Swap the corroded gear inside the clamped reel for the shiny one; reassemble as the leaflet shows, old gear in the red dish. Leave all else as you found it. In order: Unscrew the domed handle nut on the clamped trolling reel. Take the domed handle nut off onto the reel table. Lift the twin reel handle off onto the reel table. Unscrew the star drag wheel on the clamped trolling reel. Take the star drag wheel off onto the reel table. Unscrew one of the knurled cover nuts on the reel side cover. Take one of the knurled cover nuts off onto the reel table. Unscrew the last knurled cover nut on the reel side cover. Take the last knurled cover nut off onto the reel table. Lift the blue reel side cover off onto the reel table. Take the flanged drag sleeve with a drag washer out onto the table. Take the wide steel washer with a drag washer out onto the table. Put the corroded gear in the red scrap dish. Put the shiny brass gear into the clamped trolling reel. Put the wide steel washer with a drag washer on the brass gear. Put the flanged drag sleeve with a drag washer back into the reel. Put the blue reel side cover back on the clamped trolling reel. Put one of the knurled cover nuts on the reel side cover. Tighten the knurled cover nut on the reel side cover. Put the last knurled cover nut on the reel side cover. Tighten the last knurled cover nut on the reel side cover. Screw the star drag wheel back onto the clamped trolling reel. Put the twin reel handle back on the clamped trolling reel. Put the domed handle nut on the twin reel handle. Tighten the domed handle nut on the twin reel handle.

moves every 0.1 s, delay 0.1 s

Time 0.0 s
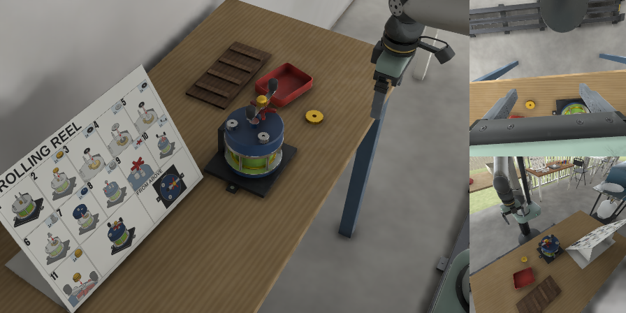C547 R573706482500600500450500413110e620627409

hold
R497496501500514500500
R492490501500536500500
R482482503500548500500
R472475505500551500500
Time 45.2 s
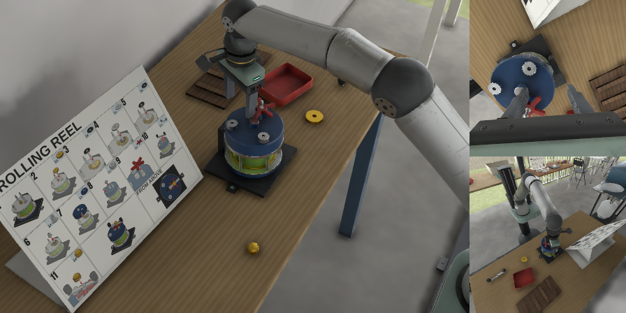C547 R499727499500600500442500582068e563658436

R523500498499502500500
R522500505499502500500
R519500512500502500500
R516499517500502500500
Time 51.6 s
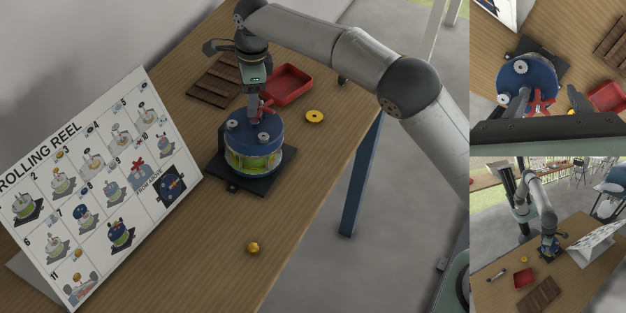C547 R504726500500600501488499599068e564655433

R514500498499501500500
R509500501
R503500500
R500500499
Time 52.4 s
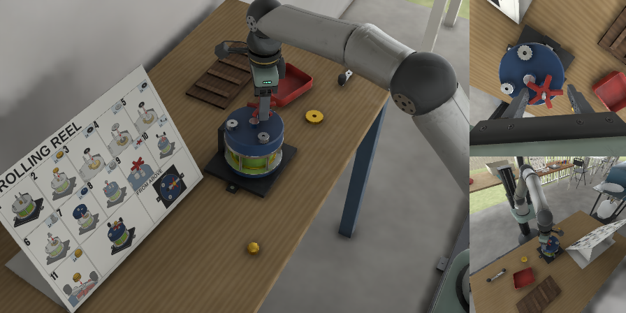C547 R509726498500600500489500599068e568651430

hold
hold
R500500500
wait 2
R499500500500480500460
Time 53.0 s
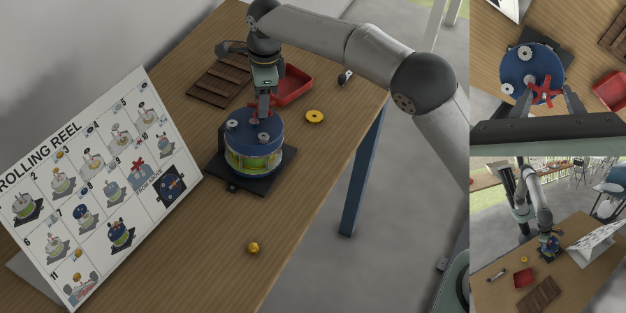C547 R509726498500600500490500600053e568651430

R498500499500461500500
R498500499500455500500
R498500499500455500500
R499500498500455500500
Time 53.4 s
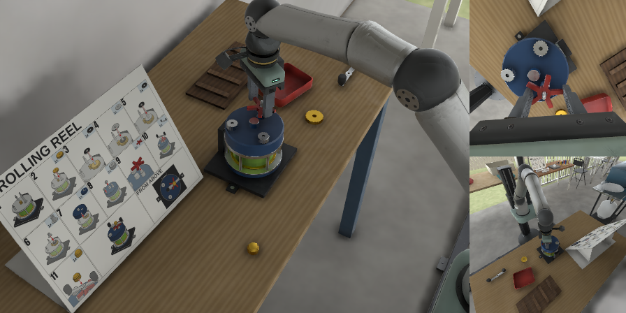C547 R509725498500600500446500584053e569651432

R499500498500456500500
R500500499500463500500
R499500499500472500500
R500499499500485500500
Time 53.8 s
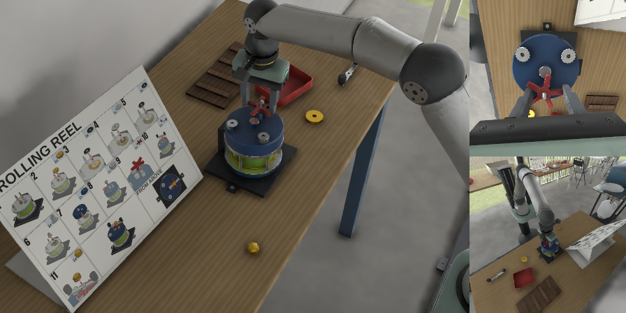C547 R508725497500600500406500534053e572650435

R500497500500495500500
hold
hold
hold
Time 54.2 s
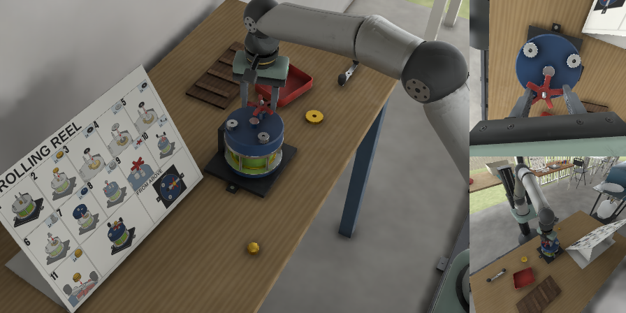C547 R508725497500600500402500521053e573650435

hold
R500494500
R500487500
R500479500
R500476499500501500500
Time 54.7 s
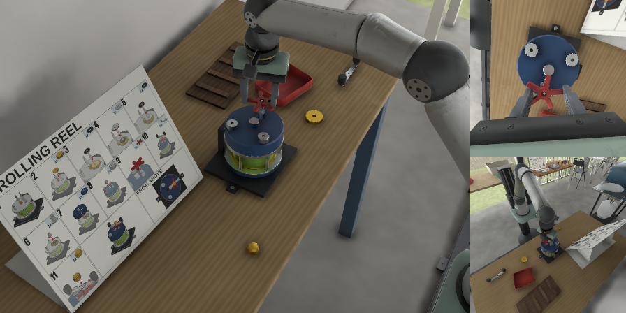C547 R508721497500600500402500521053e573649435

R499481497500506500500
R497490493500511500500
R493499482500515500500
R489506470500519500500
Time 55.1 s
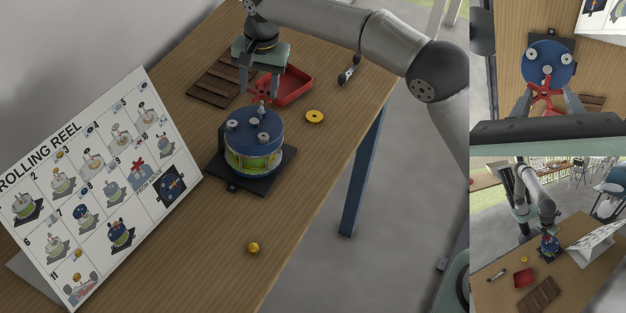C547 R507714494500600500405500532053e574648434

R484517459500520500500
R481528452500520500500
R480534448500520500500
R480537448500520500500
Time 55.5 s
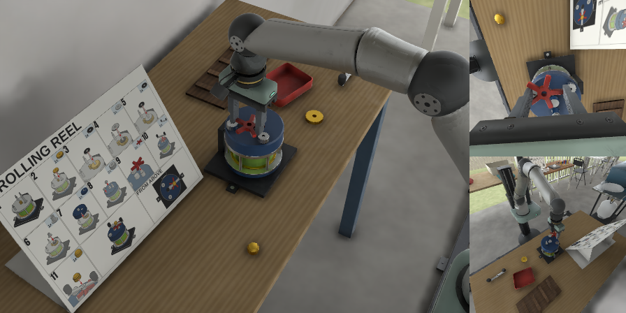C547 R500723475500600500420500560053e572646424

R480538449500521500500
R481538451500521500500
R484538457500520500500
R487539466500520500500
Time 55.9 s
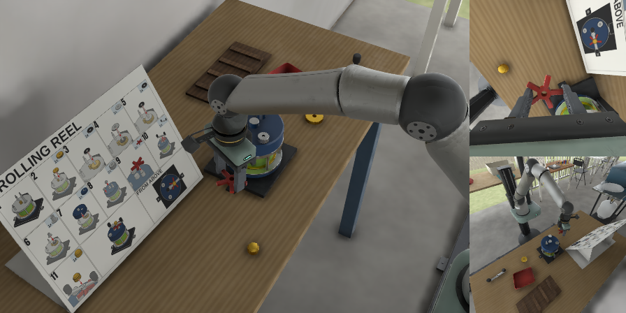C547 R491740453500600500443500582053e566648414

R492538478500519501500
R496536488500516501500
R498528495500509500500
R499521499
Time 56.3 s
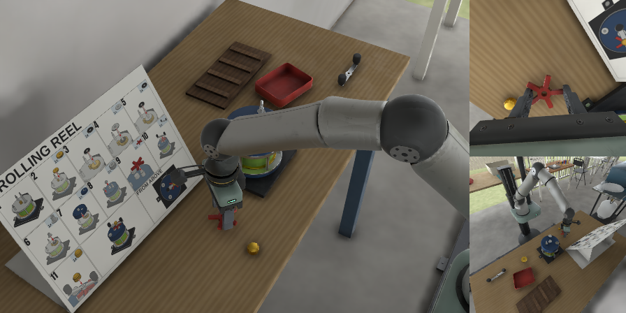C547 R488757444500600500466500594053e559653408

R500514501
R501509501
R500504500
R500501500500500501515
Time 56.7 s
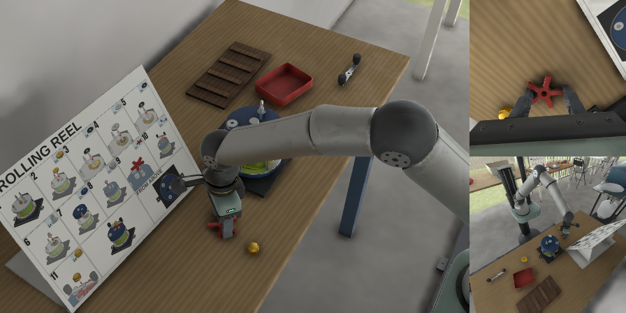C547 R488762444500600500467500594053e556656408

hold
hold
hold
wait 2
R500493499
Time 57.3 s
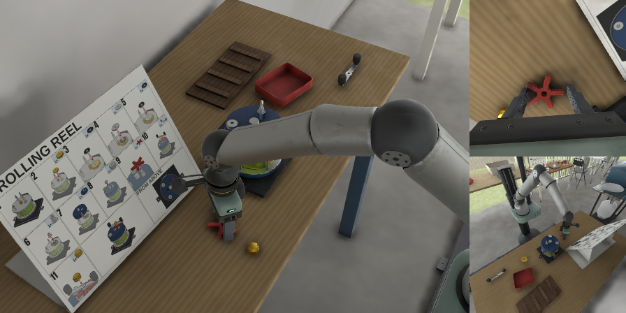C547 R488763444500600500467500594068e556656408

R500484499
R500472500
R500463502500501499500
R502458504500508500500
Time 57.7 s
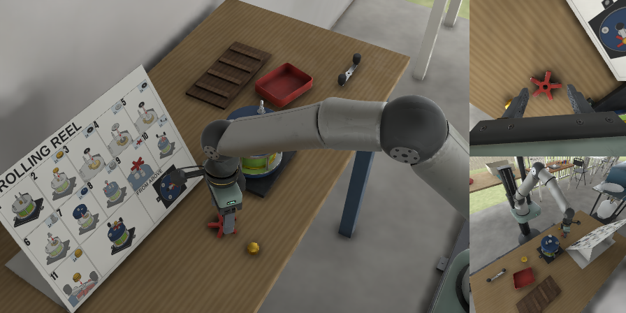C547 R488753444500600500467500594068e559653407

R505458508500516500500
R513458520500522500500
R521460533500526500464
R528465544499528500500
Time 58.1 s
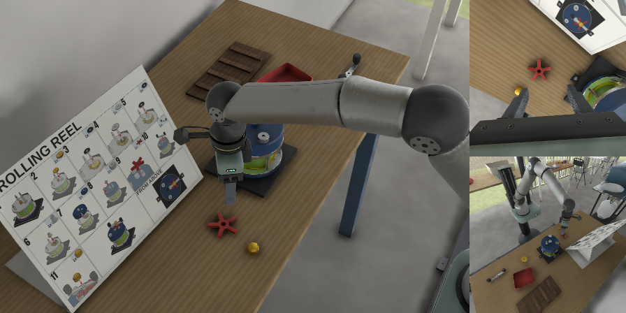C547 R493735451499600500493500600063e566648407

R531473548499528499500
R530485547500527499500
R527494540501527500500
R519499529500527500500
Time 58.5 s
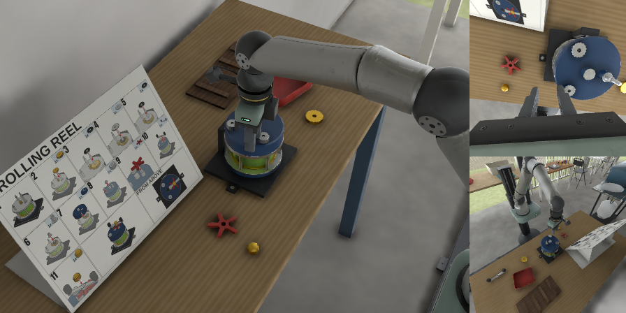C547 R506725471500600500535500594032e571644412

R512502518500526500500
R505510508500516499500
R502516502500506499500
R500516501
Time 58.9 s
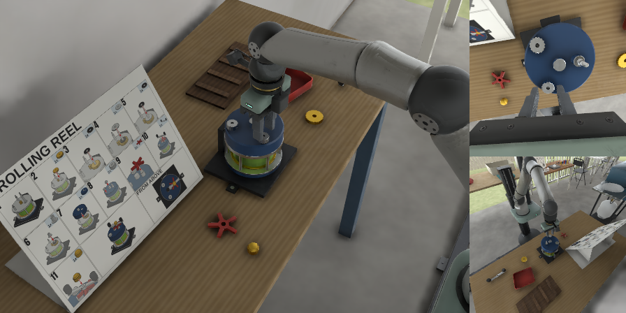C547 R510727478500600499562500578032e570645414

R500510500
R500505500
R500502499500500500468
hold
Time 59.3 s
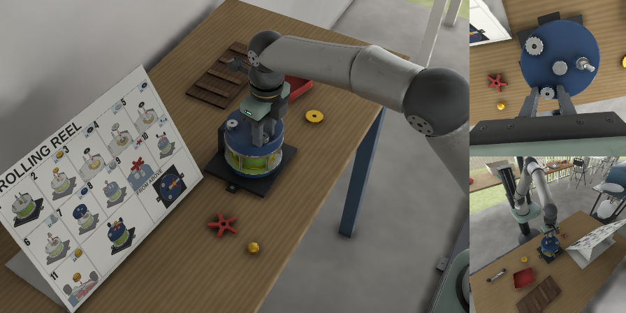C547 R510731478500600500563500578031e568646415

R500500500
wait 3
R500500500500475500500
R500500500500450500500
R500500500500443501500
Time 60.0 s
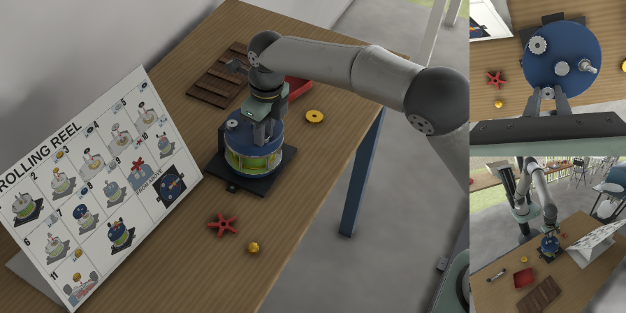C547 R510731478500600500550500587023e569646415

R500500500500443501500
R500500500500442500500
R500500500500442500500
R500500500500442500500
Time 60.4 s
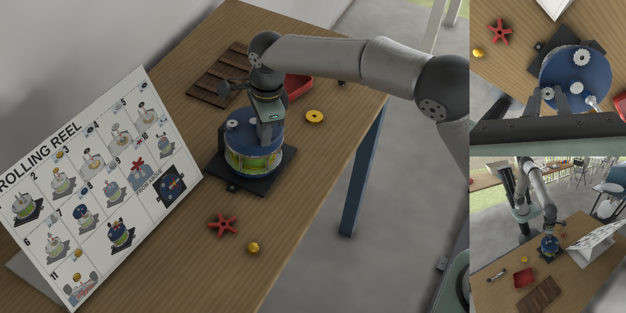C547 R510731478500600500464500593023e573644420

R500500500500442500500
R500500500499443500500
R500500500499443500500
R500500500500442500500
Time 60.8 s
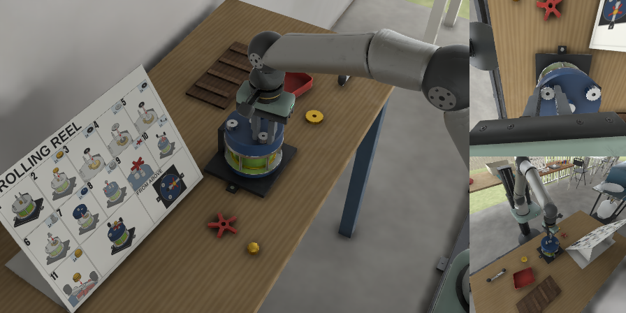C547 R510731478500600500405500531023e577643424

R500500500500442500500
R500500500500442500500
R500500500500442500500
R500500500500442500500
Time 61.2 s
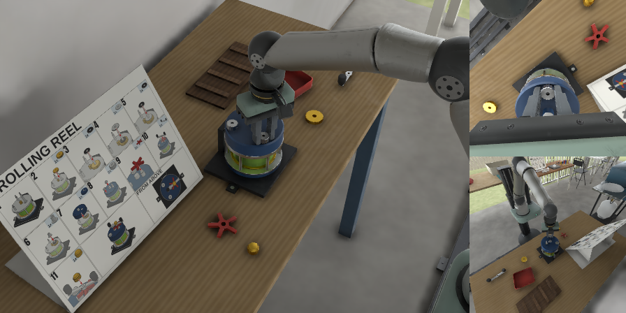C547 R510731478500600500417500445023e580642429

R500500500500442500500
R500500500500443500500
R500500500500442500500
R500500500500442500500
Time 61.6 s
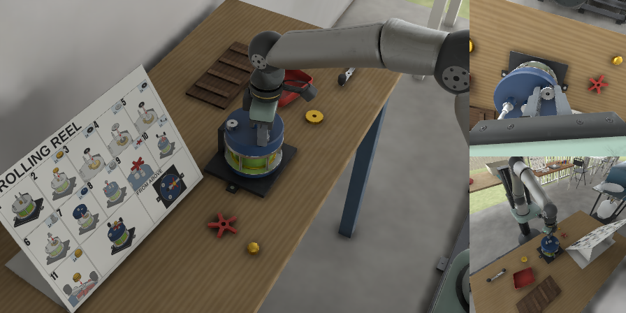C547 R510731478500600500491500400023e583642433

R500500500500442500500
R500500500500442500500
R500500500500443500500
R500500500500443500500
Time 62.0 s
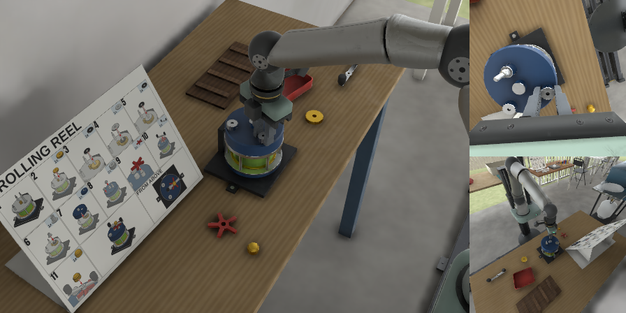C547 R510731478500600500572500431023e586643437

R500500500500442500500
R500500500500442500500
R500500500500442500500
R500500500500442500500
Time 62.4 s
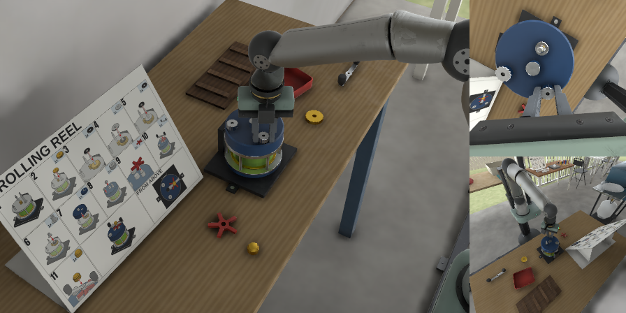C547 R510731478500600500599500512023e588644442

R500500500500444500500
R500500500500456500500
R500500500500470500500
R500500500500484500500
